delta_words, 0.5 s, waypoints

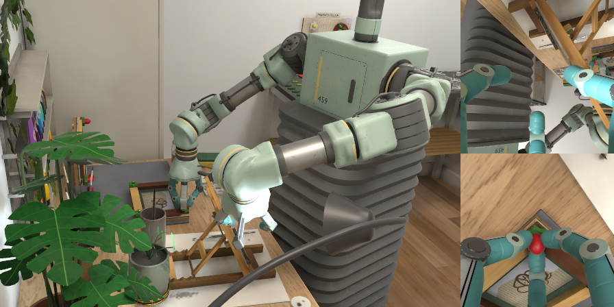R -89 706 1176, -1 100 -1, -86 -1 -51, 11, tips 0 -14 146, 11 6 146, -12 6 145. L 71 527 850, 13 75 65, -91 36 -22, 61, tips 0 39 147, 33 -19 146, -33 -19 146. Base. Camera 763, 3 42 91, 100 -6 0

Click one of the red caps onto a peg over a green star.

R up 6 away 1 tipaway 0 open 8t500524485i470483476m530483476 L left 2 down 1 tipaway 0 open 1t500500500i500500500m500499500 B500500500
